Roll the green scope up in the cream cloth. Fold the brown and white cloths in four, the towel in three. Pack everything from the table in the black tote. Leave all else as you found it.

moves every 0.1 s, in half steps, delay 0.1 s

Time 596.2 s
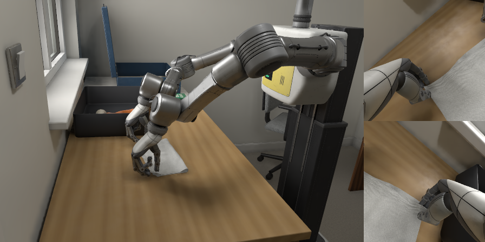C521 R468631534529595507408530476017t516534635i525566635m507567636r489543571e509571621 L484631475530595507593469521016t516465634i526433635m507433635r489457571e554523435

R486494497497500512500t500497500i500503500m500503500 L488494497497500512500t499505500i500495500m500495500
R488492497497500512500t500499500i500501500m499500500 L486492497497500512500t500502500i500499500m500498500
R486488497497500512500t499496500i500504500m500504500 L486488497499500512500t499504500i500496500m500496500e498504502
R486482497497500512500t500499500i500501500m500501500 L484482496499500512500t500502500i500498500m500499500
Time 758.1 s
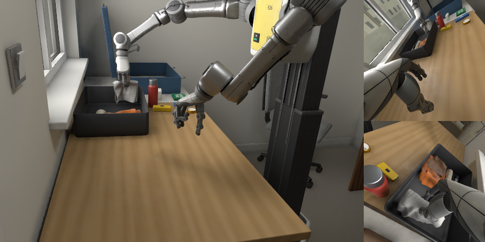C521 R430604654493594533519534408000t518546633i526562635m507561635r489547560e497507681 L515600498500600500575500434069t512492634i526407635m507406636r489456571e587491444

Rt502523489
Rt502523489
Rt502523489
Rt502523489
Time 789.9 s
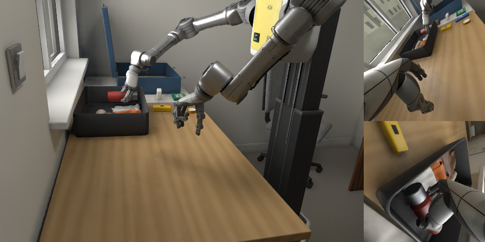C521 R428622652444580522519538409047t513519634i525581635m507583635r488547560e514529704 L515600498500600500575500434069t512492634i526407635m507406636r489456571e587491444

R504506498t502538489e489504487
R502504500t502538489
R504506500t501538489
R504504500500500500500t501538489
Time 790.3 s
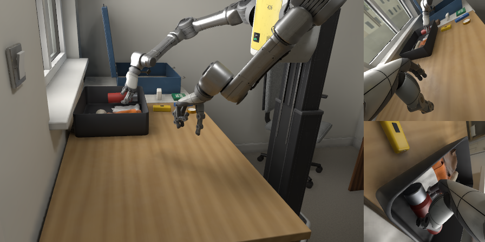C521 R428624652444580522519538409047t513519634i525581635m507583635r488547560e514529703 L515600498500600500575500434069t512492634i526407635m507406636r489456571e587491444

R504504500t501538489
R504506500t501538489
R504506500t501538489
R504504500t501538489
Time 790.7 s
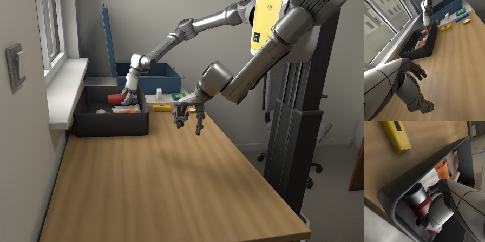C521 R428626652444580522519538409047t513519634i525581635m507583635r488547560e514531702 L515600498500600500575500434069t512492634i526407635m507406636r489456571e587491444

R502504500t501538489
R502504500t501538489
R504504500t501538489
R504502498t501538489
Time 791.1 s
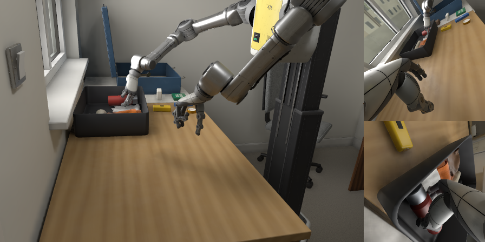C521 R428628652444580522519538409047t513519634i525581635m507583635r488547560e514532702 L515600498500600500575500434069t512492634i526407635m507406636r489456571e587491444

R504500498t504540487i498480495m499477493
Rt504540487
Rt504540487
Rt504540487
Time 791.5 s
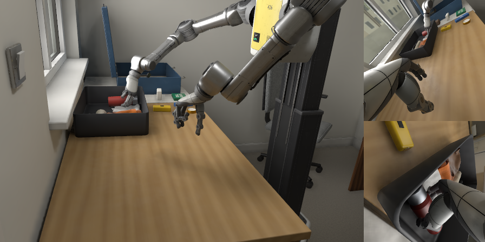C521 R428629652444580522519537409047t513519634i526580635m507583635r488547560e514532701 L515600498500600500575500434069t512492634i526407635m507406636r489456571e587491444

Rt504540487
R504498500t504540488i498481496
Rt503532492i499486497m499482495r501499502
R502496500t501515498i499494499m500491498r501497507
Rt500501500i500503500m500499500r500499507
R502494500t500502500i500501500m500498500r500498507
R504494498t500500499i500505500m500501499r500499505
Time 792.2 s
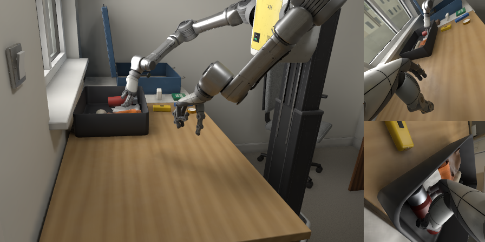C521 R428629652444580522519537409049t513517634i526581635m507584636r489544566e514532701 L515600498500600500575500434069t512492634i526407635m507406636r489456571e587491444

R504494498t500502500m500500499
R502494498t500498500i500506500m500503499
Rt500498500i500506500m500504500
Ri500505500
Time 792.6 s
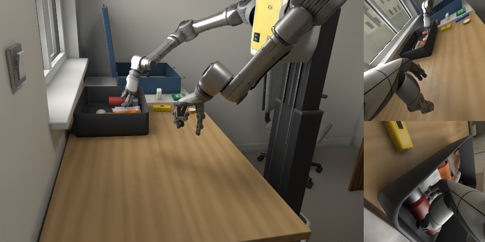C521 R428628652444580522519538409054t513516634i526586635m507585635r489543571e514532702 L515600498500600500575500434069t512492634i526407635m507406636r489456571e587491444

Rm500501500
R504498500t500498500i500504500m500501500
R504496500i500503500
Rt500499500
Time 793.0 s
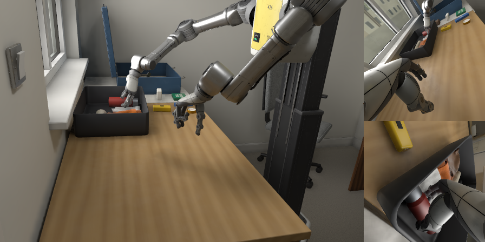C521 R428628652444580522519537409060t512513634i525590635m507589635r489543571e514532702 L515600498500600500575500434069t512492634i526407635m507406636r489456571e587491444

R502498500
hold
Ri501500500
hold
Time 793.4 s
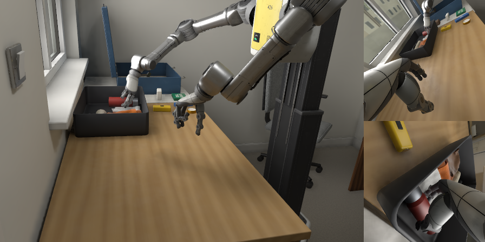C521 R428628652444580522519538409061t512513634i525591635m507589635r489543571e514532702 L515600498500600500575500434069t512492634i526407635m507406636r489456571e587491444

R502496500
R502490500
R504480500i500499500
R506470499500502500500
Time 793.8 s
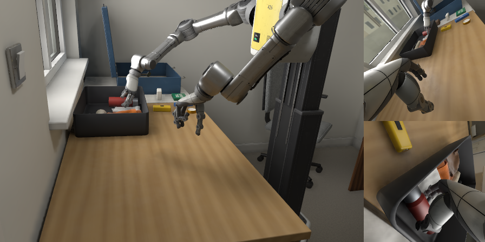C521 R428627652444580522519538409061t512513634i526591635m507589635r489543571e514531702 L515600498500600500575500434069t512492634i526407635m507406636r489456571e587491444

R508462497
R508460497
R510460497
R513458495
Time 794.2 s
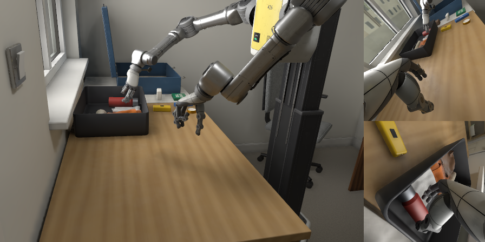C521 R429620651445580522518538409061t512513634i526590635m507589635r489543571e514528705 L515600498500600500575500434069t512492634i526407635m507406636r489456571e587491444

R513458493
R515460493
R517462492500500498500
R517462492
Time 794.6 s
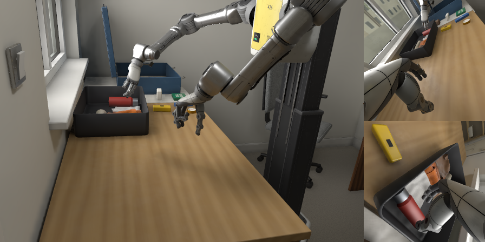C521 R432612650445580522518538409061t512513634i526590635m507589635r489543571e516523708 L515600498500600500575500434069t512492634i526407635m507406636r489456571e587491444

R519462492
R521462492498502496500
R523464492497502492500
R523466492493504487500
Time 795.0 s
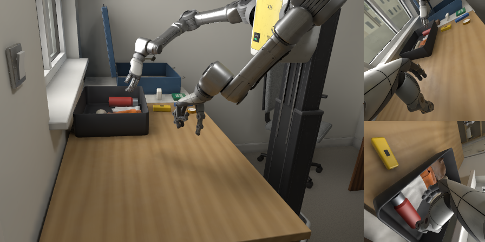C521 R435604648447582522518537409061t512513634i526590635m507589635r489543571e517519711 L515600498500600500575500434069t512492634i526407635m507406636r489456571e587491444

R525466494491506485500
R525466494488508479500e494472499
R524468496486510475500e492474497
R522476498488510475500
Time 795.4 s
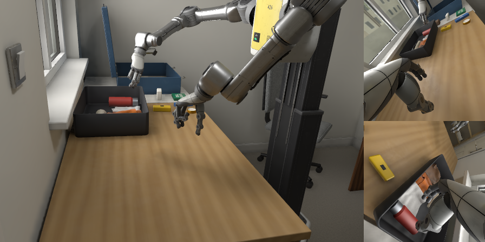C521 R441598647458589518518528406061t512513634i526590635m507589635r489543571e517513713 L515600498500600500575500434069t512492634i526407635m507406636r489456571e587491444

R520484498490508479500
R516490500492506483500
R512492501493504487500
hold
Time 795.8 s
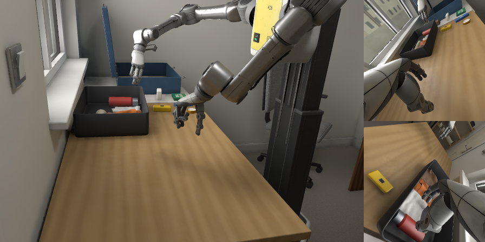C521 R445595646472595514516519403061t512513634i526590635m507589635r489543571e517511713 L515600498500600500575500434069t512492634i526407635m507406636r489456571e587491444

R504498500498502498500
hold
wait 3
R502500502
hold
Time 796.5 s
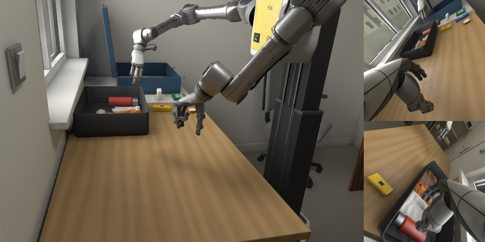C521 R445595646474596513516518403061t512513634i526590635m507589635r489543571e517511713 L515600498500600500575500434069t512492634i526407635m507406636r489456571e587491444

hold
hold
R514500501498500498500
R528502501497502494500
R540504502495502491500
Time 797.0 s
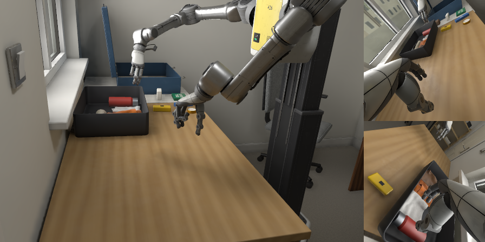C521 R446595646474596513516517403061t512513634i526590635m507589635r489543571e517511713 L515600498500600500575500434069t512492634i526407635m507406636r489456571e587491444

R546506505493504491500
R550508503491504489500
R552512503491504489500i500499500
R552516501491502489500
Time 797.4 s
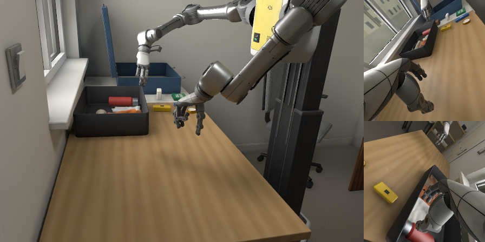C521 R455597647481598509514512402061t512513634i526590635m507589635r489543571e521511717 L515600498500600500575500434069t512492634i526407635m507406636r489456571e587491444

R554520501491502489500e513502511
R552522503491504489500
R550524503491504489500t500501500
R548526501493502489500
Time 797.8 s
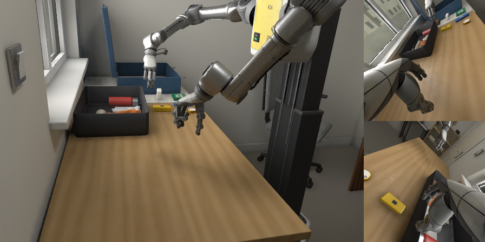C521 R466601647488599503513505401060t512513634i526589635m507589635r489543571e525511721 L515600498500600500575500434069t512492634i526407635m507406636r489456571e586491444

R546528501493502491500
R544532500493502491500
R542536502493502493500
R538540500493502493500m500499500
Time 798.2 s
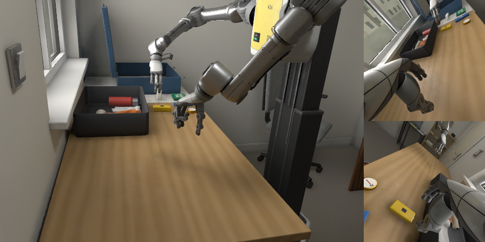C521 R475607647495600498511499401060t512513634i526589635m507589635r489543571e528514723 L515600498500600500575500434069t512492634i526407635m507406636r489456571e586491444

R536540500493502493500
R530538499494502495500
R524534498496500496500
R516526500496500498500
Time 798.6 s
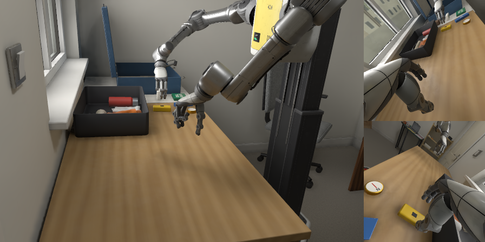C521 R482616647499600493510493401059t512513634i526589635m507588635r489543571e531519724 L515600498500600500575500434069t512492634i526407635m507406636r489456571e586491444

R512518501
R508508501
hold
hold
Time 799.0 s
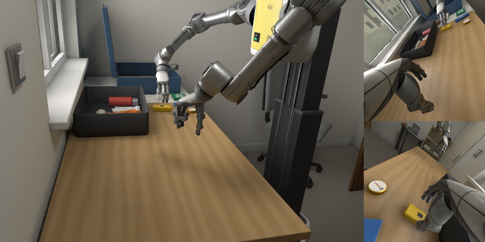C521 R485620647501600491509491401059t512513634i526589635m507588635r489543571e532522724 L515600498500600500575500434069t512492634i526407635m507406636r489456571e586491444

hold
hold
R502498498
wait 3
R502502500498500498500
R502510500t500501500
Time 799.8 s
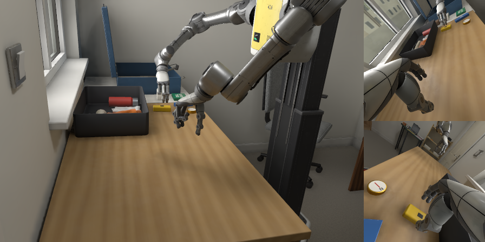C521 R485620646501600492509492401059t512513634i526589635m507588635r489543571e531522724 L515600498500600500575500434069t512492634i526407635m507406636r489456571e586491444

R502516500496500500500i500499500e497514494
R502520500496500500500e495516491
R502522500494500499500i500499500m500499500
R502524500494500499500i500499500
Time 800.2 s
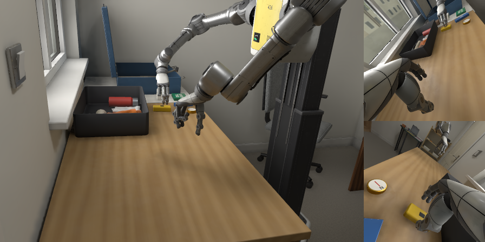C521 R485623646502599489509489401058t513514634i526588635m507588635r489543571e531524723 L515600498500600500575500434069t512492634i526407635m507406636r489456571e586491444

R502524500494500499500
R502522502
R502522502496500500500t500501500i500499500
R502518500496500500500
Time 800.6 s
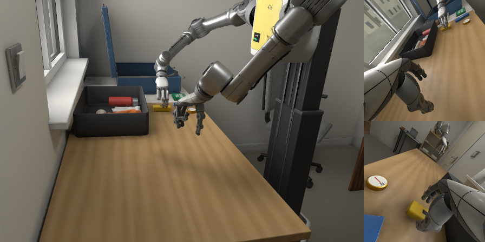C521 R485628646502599485509485402057t513514634i526588635m507587635r489543571e532530722 L515600498500600500575500434069t512492634i526407635m507406636r489456571e586491444

R502512500
R502508500498500500500
R502504500
hold
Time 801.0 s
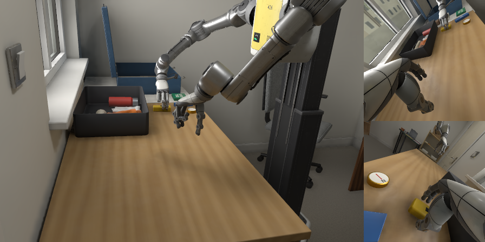C521 R485632646503599483509483402056t513515634i526587635m507587635r489543571e533533721 L515600498500600500575500434069t512492634i526407635m507406636r489456571e586491444

hold
Rt500501500i500498500m500499500
R502498500500500502500t500503500
Rt501511499i499495500m500495499r500500498
R502500500500502502500t500502500i500498500m500497500r500500501
Rt500502500i500495500m500496500r500500501
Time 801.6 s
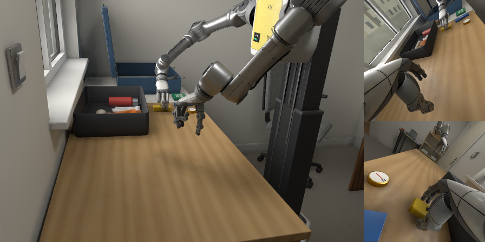C521 R485632646502598483509483402050t513519634i526584635m507585635r489544571e533533721 L515600498500600500575500434069t512492634i526407635m507406636r489456571e586491444

Rt500502501i500495500m500496501r500500501
Ri500495500m500496500
Rt501504500i500497500m500495500
Rt501508498i500496499m500496499r500500499
